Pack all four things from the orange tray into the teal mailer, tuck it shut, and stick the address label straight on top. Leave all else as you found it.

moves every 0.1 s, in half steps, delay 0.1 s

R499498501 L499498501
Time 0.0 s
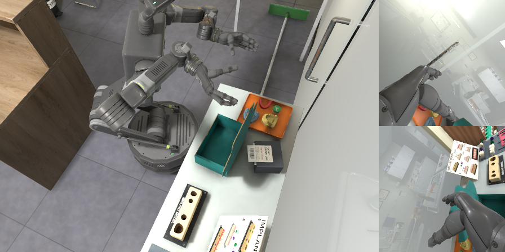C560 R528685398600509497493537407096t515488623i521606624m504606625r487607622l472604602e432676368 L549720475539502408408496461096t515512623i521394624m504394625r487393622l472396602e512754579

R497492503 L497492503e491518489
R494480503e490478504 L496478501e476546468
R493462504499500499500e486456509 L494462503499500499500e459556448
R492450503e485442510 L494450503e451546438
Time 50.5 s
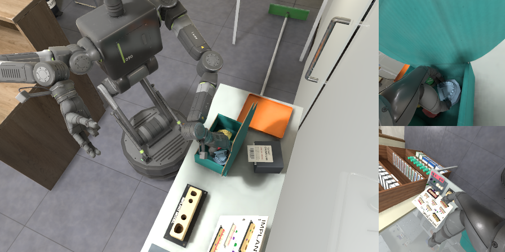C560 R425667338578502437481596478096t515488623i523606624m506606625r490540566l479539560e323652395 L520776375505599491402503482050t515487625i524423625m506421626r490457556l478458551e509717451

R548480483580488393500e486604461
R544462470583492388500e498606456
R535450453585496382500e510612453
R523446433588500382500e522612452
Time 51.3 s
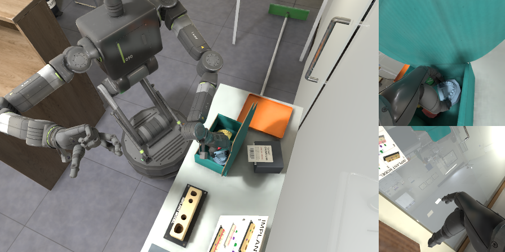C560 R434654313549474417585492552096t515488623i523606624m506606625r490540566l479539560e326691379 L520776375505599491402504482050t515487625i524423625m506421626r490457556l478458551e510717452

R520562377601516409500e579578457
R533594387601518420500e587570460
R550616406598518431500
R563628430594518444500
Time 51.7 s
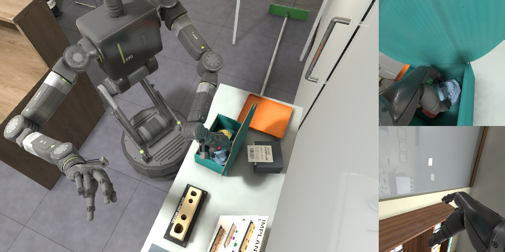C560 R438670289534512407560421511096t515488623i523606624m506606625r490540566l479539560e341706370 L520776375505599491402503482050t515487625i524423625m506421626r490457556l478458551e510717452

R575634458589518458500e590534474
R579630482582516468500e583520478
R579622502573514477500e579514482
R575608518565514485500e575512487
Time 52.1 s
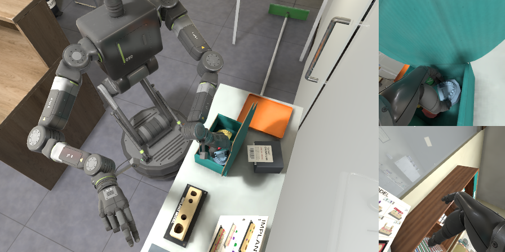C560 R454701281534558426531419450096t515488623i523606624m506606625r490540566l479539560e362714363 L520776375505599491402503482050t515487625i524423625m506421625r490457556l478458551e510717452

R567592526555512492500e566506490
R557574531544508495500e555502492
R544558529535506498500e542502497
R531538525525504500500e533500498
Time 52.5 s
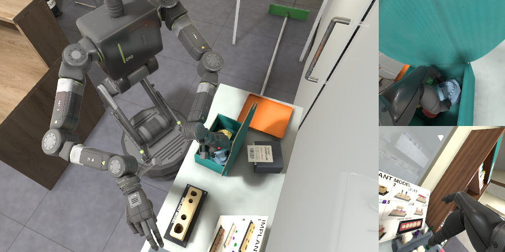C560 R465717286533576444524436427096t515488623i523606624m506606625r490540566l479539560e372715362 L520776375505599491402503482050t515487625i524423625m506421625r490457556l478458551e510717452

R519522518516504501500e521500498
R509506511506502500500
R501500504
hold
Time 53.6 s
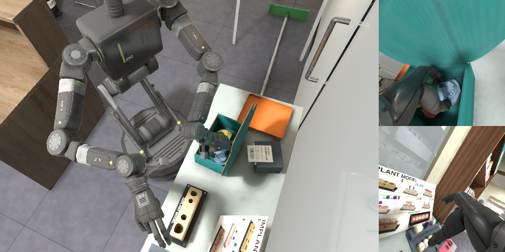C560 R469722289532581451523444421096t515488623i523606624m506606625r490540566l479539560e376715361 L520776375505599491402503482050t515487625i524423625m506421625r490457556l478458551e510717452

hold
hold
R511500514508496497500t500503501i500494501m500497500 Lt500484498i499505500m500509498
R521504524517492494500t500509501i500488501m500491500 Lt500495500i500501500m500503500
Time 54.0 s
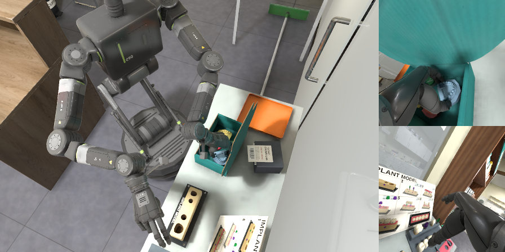C560 R469721289532581452523444421096t515488623i523605624m506606625r490540566l479539560e376715361 L520776375505599491402503482050t515487625i524423625m506421626r490457556l478458551e510717452

R530506532521490490500t500512501i501486501m500488500 L500496503t500501500i500499500m500499500
R530506532523490489500t500511500i501488500m500488500 Lt500502500i500499500m500499500
R530506532524488490500t500511500i500489500m500488500 L500494503t500502500i500498500m500498500
R530506532524488490500t500513500i500489500m500488500 L500488503t500502500i500497500m500498500
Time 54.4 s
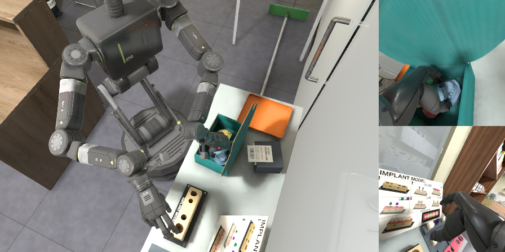C560 R475723295541585466525454415074t515501624i524588626m506592625r490540566l479539560e378715361 L520776375505599491402503482054t515489625i524422625m506419626r490457556l478458551e510717452

R530506532523488491500t500514500i500489500m500488500 L500466503t500504500i500494500m500495500r500501502l500501501
R530508532523490491500t500512500i500488500m500488500 L500444503t500503500i500494500m500496500r500502504l500501502
R530506532524490490500t500510500i500488500m500488500 L500420503t500501500r500503505l501502505
R530508532523490489500t500509500i500494500m501488500e514498500 L500410503r500501506l501501503
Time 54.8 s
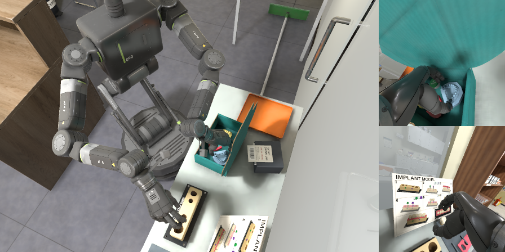C560 R481725301548586483529466410043t515517624i524573626m506577625r490540566l479539560e380716361 L520768375505599491402503482063t515493625i524415625m506415626r490458559l478459552e511715452

R531508531523488489500t500509500i500494500m501495500 L500412503l501502505
R530506529521488490500t500503500m500495500 L500426503r500499503
R519502521t500504500m500497500 L500456503r500500502
R509498511506498497500i500498499m500498499l500500499 Lr500500502l500500502
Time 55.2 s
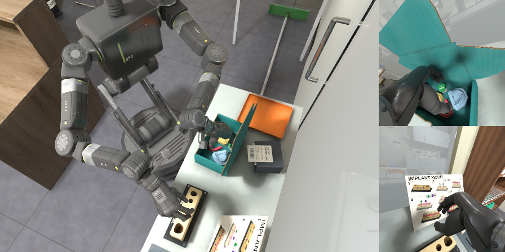C560 R487727307555584500534478409027t515525624i524566626m506568625r490540566l479539560e383716361 L520753375505599490402504482063t515492625i524415625m506414626r490459564l479461558e514708451

Rt501510498i499495499m500496499r500501498l500501498 L500496503
Rt500501500i500499500m500499500r500501500l500500499 Lr500501501
Rt500505499i500498500m500497500r500500499l501500499
Rt499497501i500503501m500501501r500500501l501500501
Ri500502500
Rr500500501l500500501 L500498506
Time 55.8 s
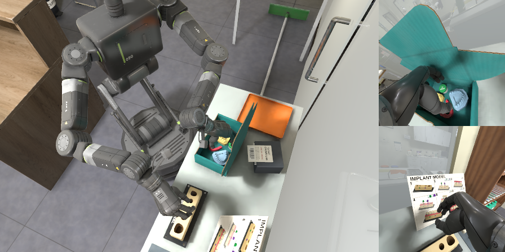C560 R488727308555583501534479408019t515530624i523564626m506564625r490540565l479539559e384716362 L520752375505599491402503482063t515492625i524415625m506414626r490460566l478461559e514707451

Rm500501500
hold
hold
R511502514508496497500 L505490535487502502500t500498500i500503500m500503500e541506538
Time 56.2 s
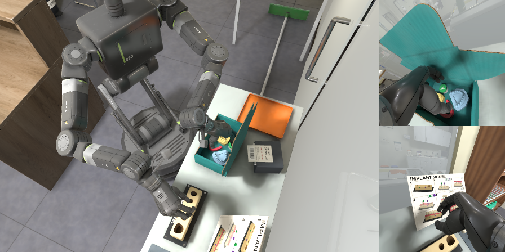C560 R488727308555583501534479408022t515528625i524565625m506566626r490540566l479539560e384716362 L520752375505599491402503482063t515492625i524415625m506414626r490460566l478461559e514707451

R523506525517492494500 L510482569477504503500t500493500i500508500m500509500e580502579
R531508534523488491500 L518478602469506506500t500489500i500512500m500512500e603498615
R534506536523488489500 L517474614465508507500t500489500i500512500m500513500e593502631
R531508531523490489500 L515474619462508507500t500490500i500512500m500512500e580512644
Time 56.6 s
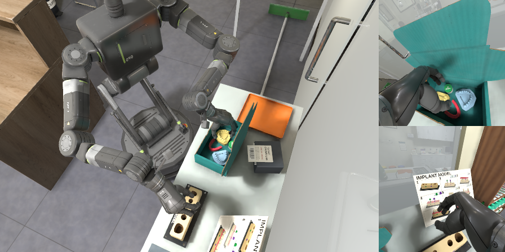C560 R492728312558580514538487409022t515528625i524565625m506566626r490540566l479539560e386717362 L522749387502597475401498485045t515484625i524424626m506424626r490460566l478461559e527707464

R531510531524490490500 L518472616462508507500t500490500i500506500m500506500e565514651
R530510529523490491500 L526474607463506506500t500496500i500505500m500504500e549510655
R531510531524488490500 L535476599462506507500t500495500
R530510532523488489500 L546478584462506507500t500497499i500503500m500503499
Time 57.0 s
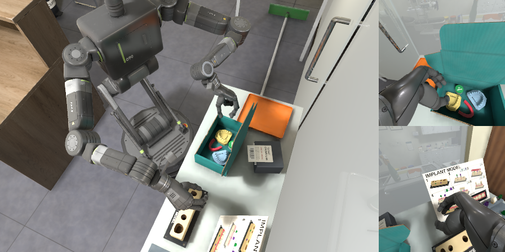C560 R499730318562572530544499410022t515528625i524565625m506566626r490540566l479539560e391719363 L527743408497587451401491491026t515475625i524434626m506433626r490460566l478461559e541709493

R530512532524488490500 L559480572462506507500t500491498i499504499m500505498r500500498l501500498
R531510531523490491500 L573480557460506506500t500499500i500500499m500500499r500500501l501500500
R531508531523490491500 L584482543460506506500i500499500m500498500r500500501
R531510531521490490500 L595482529460504506500l500500501
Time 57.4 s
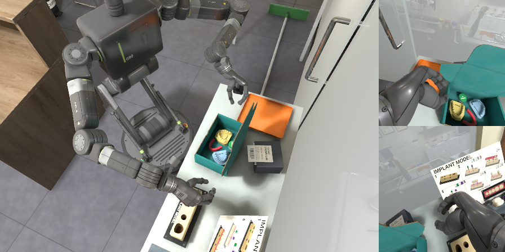C560 R505732325564562545551509415022t515528625i524565625m506566626r490540566l479539560e396721365 L539739420490571430401484498019t515470624i523436625m506436624r490460566l479461559e543709524

R530512529523490489500 L601484520460504506500
R529512528523490489500 L596486513463504506500
R527510527521490490500 L584488512469504506500
R516504518514494494500 L550490507480502503500
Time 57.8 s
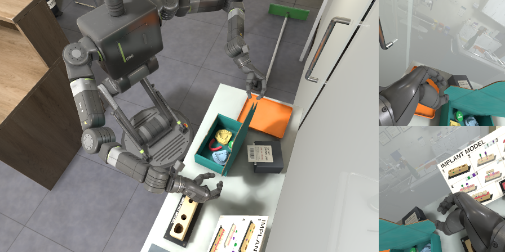C560 R512735331564549559558518421022t515528625i524565625m506566626r490540566l479539560e403723367 L558736423485551415402480506022t515472625i524435625m506434625r490460566l479461559e539705543

L517494503
hold
L497498500
hold
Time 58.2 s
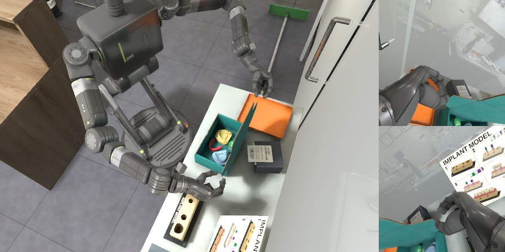C560 R513735333564545562560520423022t515528625i524565625m506566626r490540566l479539560e405723368 L562735424484546413402480507022t515472625i524435625m506434625r490460566l479461560e538705545

hold
L497498500
R497500497 L496498496
hold
hold
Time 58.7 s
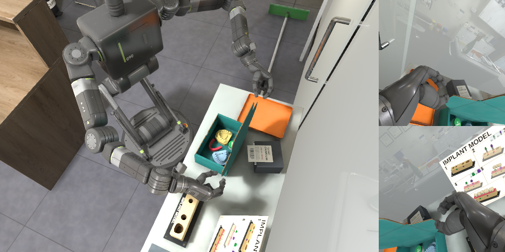C560 R513735333564546562560520423022t515528625i524565625m506566626r490540566l479539560e405723368 L563735423484546413402480507022t515472625i524435625m506434625r490460566l479461560e538705545

hold
hold
R507508518 L487508482
R516520535 L478520465
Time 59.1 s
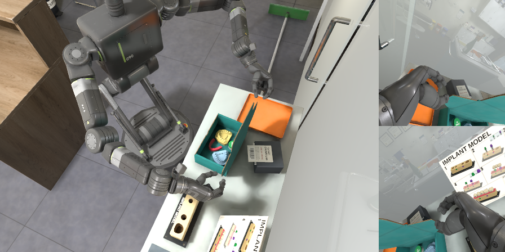C560 R513735332564545562560520423022t515528625i524565625m506566626r490540566l479539560e405723368 L562735423484546413402480507022t515472625i524435625m506434625r490460566l479461560e538705545

R522526544 L474526455
R519522535 L480520463
R510512524 L486510477
hold
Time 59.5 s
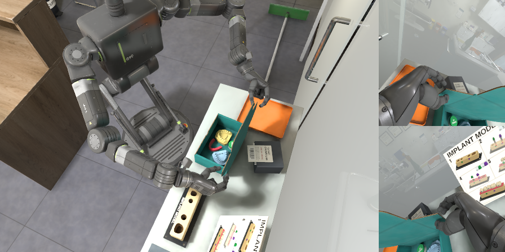C560 R518741340564546562560521423022t515528625i524565625m506566626r490540566l479539560e406728371 L558740415484546413402480507022t515472625i524435625m506434625r490460566l479461560e539711537

hold
hold
L497498500
Rt500506500i500496500m500494500 Lt500494500i500505500m500504501
hold
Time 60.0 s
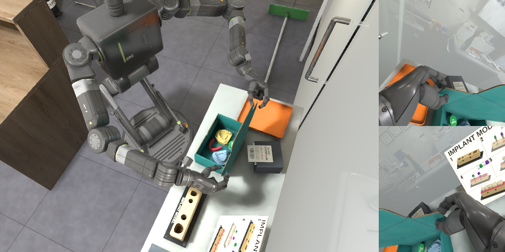C560 R518740340564546562560520423022t515528625i524565625m506565626r490540566l479539560e406728371 L558740415484546413402480507022t515472625i524435625m506434625r490460566l479461560e539712537

Rt500506500i500496500m500494500 Lt500494500i500505500m500505500
Rt500505500i500495500m500494500 Lt500495500i500505500m500506500
Rt500505500m500494500 Lt500495500i500505500m500506500
Rt500505499i500495500m500494499 Lt500494500i500505500m500506500
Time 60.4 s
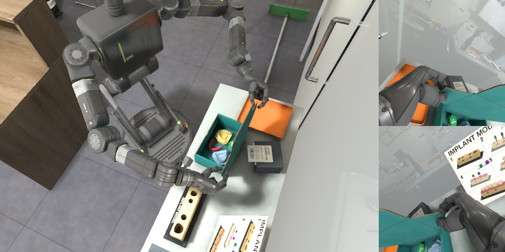C560 R518740340564545562560520423009t515535625i524560625m507559626r490540566l479539560e406728371 L558740415484546413402480507010t515465625i524441626m506440626r490460566l479461560e539712537

Rt500501499i500495500m500499499 Lt500499500i500506500
Ri500495500 Lt500497499i500503500m500502499
Ri500495500 Lt500491497i499502499m500505498r500500499l500500499
Rt501507498i499499499m499495498l500500499 Lt501485494i499503497m499507496r500500497l500500497
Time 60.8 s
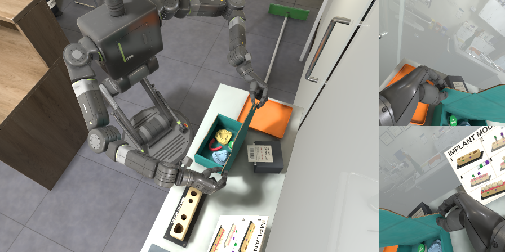C560 R518740340564546562560520423004t515536624i524554626m507557626r490540566l479539560e406728371 L558740415484546413402480507003t515464625i524447626m506443626r490460566l479461560e539712537

Rt501512497i499497498m499492497r500500497l500500497 Lt502482493i499505497m499509495l501500497
Rt502516495i499496497m499490496l501500497 Lt502484494r500500497
R490498504500508500500r500500497 L490498504500492500500m499509496r500500497l501499497
R475498514499522501500i499495498r500500497l501501497e446518492 L473498510500476500500r500500497e500512489
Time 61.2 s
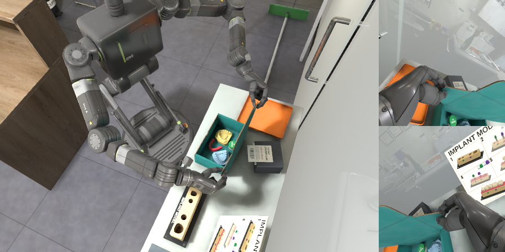C560 R518740340564545562560520423000t515539624i523552624m506556626r490540564l479539557e406728371 L558740415484546413402480508000t515461624i524448624m506444626r490460563l479461557e539712537

R465498524499534501500m499490495 L458498512500464500500r500500497l500500498
R461500534500540500500r500500497l500500498 L449498509500460500500r500500497l500500498
R468500538501540499500r500500497l500500498 L449498500500460500500
R476500544501538499500 L450498493500460500500m500510495r500499498l500499498e489564425
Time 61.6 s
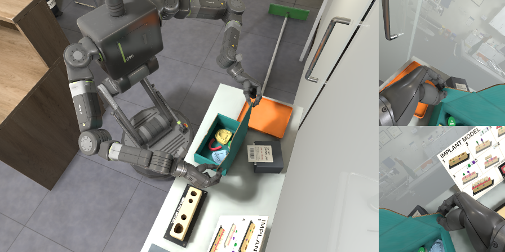C560 R512740345576546545541520411000t514540624i523551624m506556626r490540560l479540554e392734371 L552740417505546411403480485000t514460624i524449624m506443626r490460559l479460553e539718530

R485498547503538500500r500501497l500501498 L450498485499462501500e478578411
R491498550503540500500 L452498481499462501500e467584403
R495500551501540499500 L452498475500460500500i498505498r500499499l500499499e457582393
R498502551500540497500m500492497r499501499l500501499 L453500474499460499500e447574389
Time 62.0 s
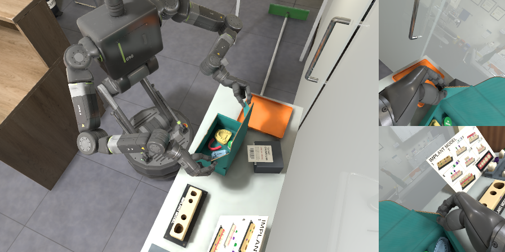C560 R509740351585546527519520404000t515540624i524552624m506555625r491541557l479540552e391741376 L545740415525546415409480463000t515460624i524448624m506444625r490459558l479459552e535729518

R499504552500538497500 L452504469497462497500e438566392
R499510555499536496500 L453510468496466496500t502486495i499506498m500507497r499499499e434560402
R491524552497526489500 L449526478493474490500e430560434
R471548544491514480500t500514494m500494497r500501499e455552554 L445548499490486482500e429566489
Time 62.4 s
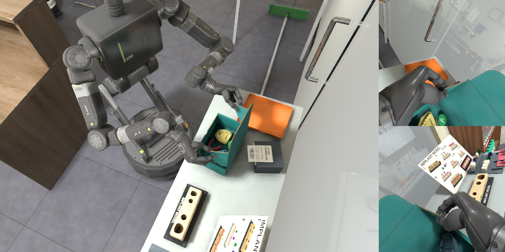C560 R509741360590544503494519402000t516539624i524552625m506554625r490542556l478541551e396750386 L537741411547544423422480441000t516460624i523447624m506446624r490458557l478459551e524742498

R458566534488504475500e421548554 L446566517488496475500e427570535
R459576524487498473500e417544556 L456576522487502473500e430566557
R473562516491496480500e441530546 L472562517490504479500e445548550
R490540507e471516524 L487538507e469526529
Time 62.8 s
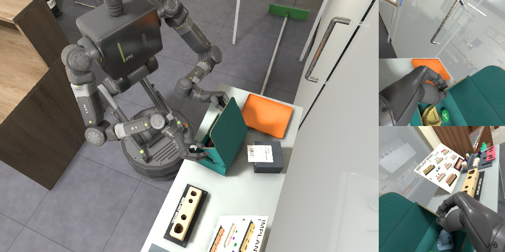C560 R502750366596529494490513401000t515538624i524552625m507554625r490543556l478541551e385759397 L528750413558529424424486437000t516461624i524447625m507446625r490458556l478458551e511755501

hold
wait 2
R501506501t502512496i498495498m499495498 Li498508497r500499499
Rt500504499i499498499m500498499
R500504503t500499500i500501500m500501500
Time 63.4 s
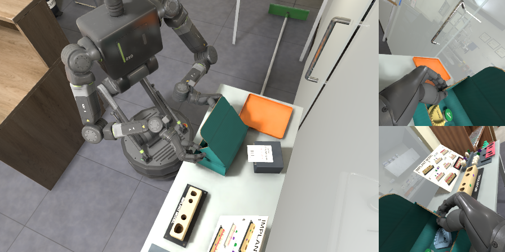C560 R500754367597524494491511401001t514538624i523553625m507555626r490543556l478541551e381761400 L527755415559524423423489437000t516461624i524447625m507445625r490457556l478458551e507758504

R496502504t500499500m500501500
R473488516499496504500t500498500i500502500m500502500 L499502496
R451472524499492507500t500498500m500502500
R444450523496482513500t500494500i500505500m500507499r500499501l500499501e443462447
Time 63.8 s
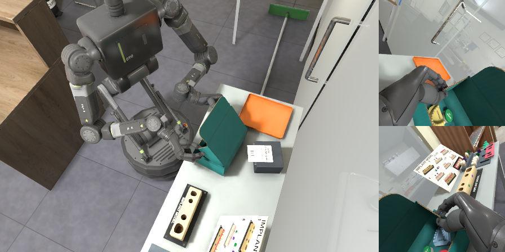C560 R497753369597526496493511401005t514536624i524556625m507557626r490543556l478541551e379761400 L527755415559524423423489437000t516461624i524447625m507446625r490457556l478458551e507758504

R453436513495472520500t501494500i500508500m500508499r500497503l501498503
R460430506493466524500i500508500m500506500r500498506l501498505 Lm499505498
R465430505492464526500i500504500r500499504
R468430507492464526500m499500500r500500503
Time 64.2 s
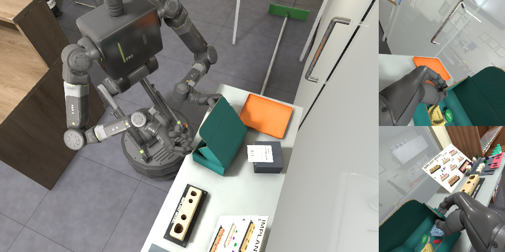C560 R486740373590540514513507401019t515530624i524564625m507565625r490540561l479539555e367747383 L526755414559524423423489438000t516461624i524447625m507445625r490457556l478458551e507758504

R473430507492464526500r500501504l500500502e475402422
R485432510493464524500e491406432
R496434513492464523500l500500502e508414443
R509436517492464523500r500500502l500500502
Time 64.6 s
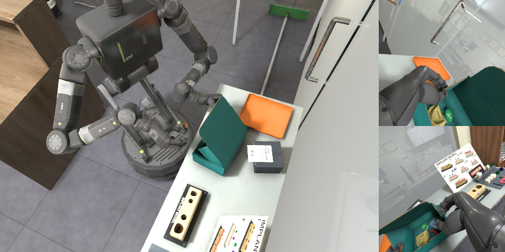C560 R482729375579554530532505405020t515530624i524564625m506565625r490541564l478539557e364733372 L526755414559524423423489438000t516461624i524447625m507445625r490457556l478458551e507758504

R519436518490464524500
R530436521490464524500
R541438524490464524500
R551438525489466523500
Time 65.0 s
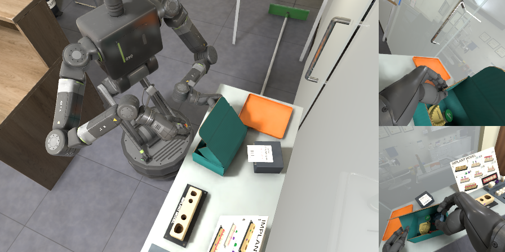C560 R485717379560567543553506415020t515530624i524564625m506565625r490541566l478539559e372720363 L526755414559524423423489438000t516461624i524447625m507445625r490457556l478458551e507758504

R560438528489464523500
R564446529489466523500
R562452531490466521500
R560462531489466523500
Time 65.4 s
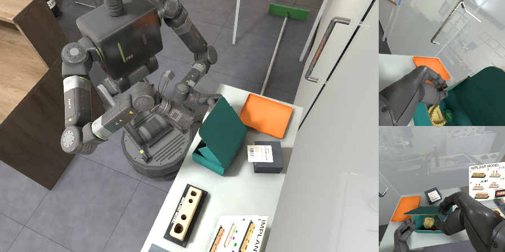C560 R496707384537579549570510430020t515530624i524564625m506565625r490541566l478539559e392709360 L526755414559524423423489438000t516461624i524447625m507445625r490457556l478458551e507758504

R554470531489466523500
R548482531489466523500
R543496531489466523500
R536510529487466524500
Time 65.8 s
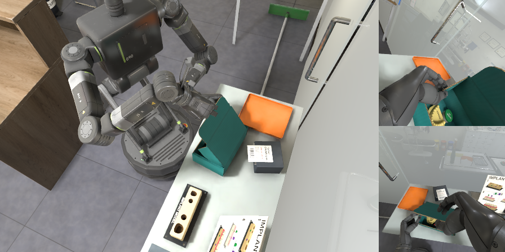C560 R506702390512586549583518447020t515530624i524564625m506565625r490541566l478539559e411698363 L526755414559525423423489438000t516461624i524447625m507446625r490457556l478458551e507758504

R530524529487468524500
R523536531487468524500
R520544531487470524500
R517548531489470526500
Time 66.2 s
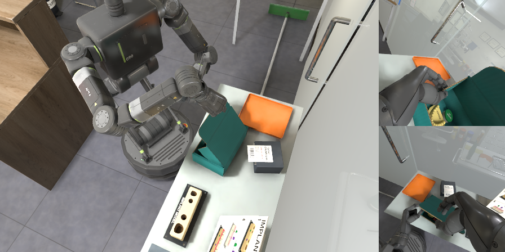C560 R511709396484590541589531467020t515530624i524564625m506565625r490541566l478539559e427692371 L527755414559525423423489438000t516461624i524447625m507446625r490457556l478458551e507758504

R516544530489470523500
R509528520493480516500 Li497508496
hold
R497500500
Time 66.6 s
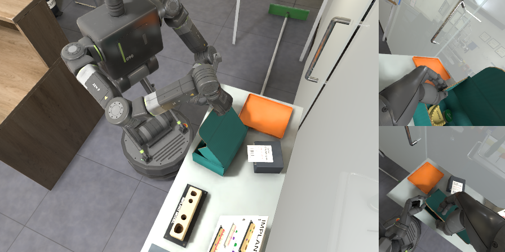C560 R513715400468589533589540478020t515530624i524564625m506565625r490541566l478539559e434691376 L527755414559525423423489438000t516461624i523448624m507446625r490457556l478458551e507758504

hold
hold
R501518496499502499500
R503538494497504497500
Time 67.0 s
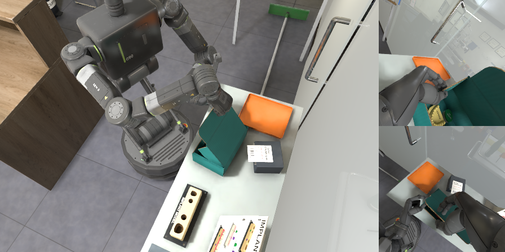C560 R513715400468589533589540478020t515530624i524564625m506565625r490541566l478539559e434691376 L527755414559525423423489438000t516461624i522447624m507446625r490457556l478458551e507758504

R493544499490504487500
R480530509483502475500e454528466
R472522514477498466500
R470522516474496466500
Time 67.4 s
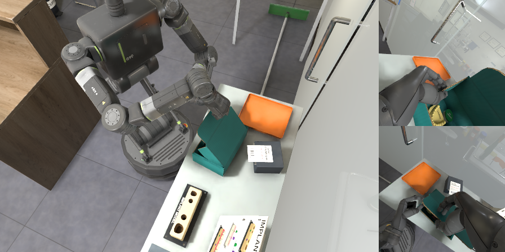C560 R512723400479594526592528473020t515529624i524564625m506564625r490541566l478539559e430696373 L527755414558525423423489438000t515461624i522448624m507446625r490457556l478458551e507758504

R472530517473494471500
R475538517469494475500
R478548517464496482500m501500501
R485554513463500486500i500500501
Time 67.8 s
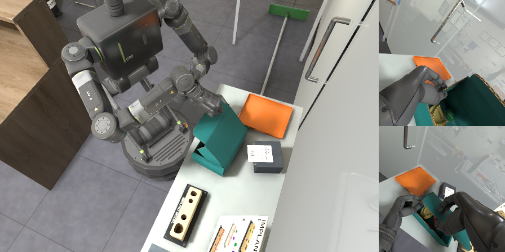C560 R508728402499600506596503474021t515528625i524564625m506565625r490541566l478539559e420701368 L526756414558525423422489438000t514461624i522448624m507446625r490457556l478458551e507758504

R493558507465504488500t500502500
R500556503465508485500
R508552500466512483500m499500500 Lt505484494
R513548496469514483500
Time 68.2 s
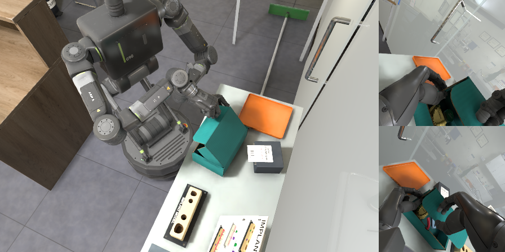C560 R508738403509598482595486472019t515529624i524563625m507565626r490541566l478539559e419706368 L527755414558525423422489438000t514461624i522448624m507446625r490457556l478458551e507758504

R511532497480510489500i500502501
R504516499491506494500m500501500
Ri500502500e503496500
hold
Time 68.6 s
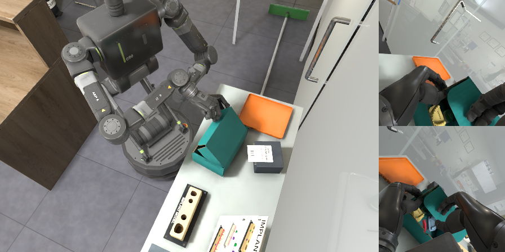C560 R510743402515594470592476469019t515529625i524564626m506563625r490541566l478539559e422710370 L527755414558525423422489438000t515461624i522447624m507446625r490457556l478458551e507758504

Ri500502500m501503501
hold
R493498499506498503500t500495500i500507500m501509501 Lt502492498i500504499m500502499
R480492506511492503500t500489500i500514500m501516501 Lt499500500i500501500m500501500e490506504
R470484510517488500500t500486500i499520499m500521500 L494498503t500501500i500499500m500499500
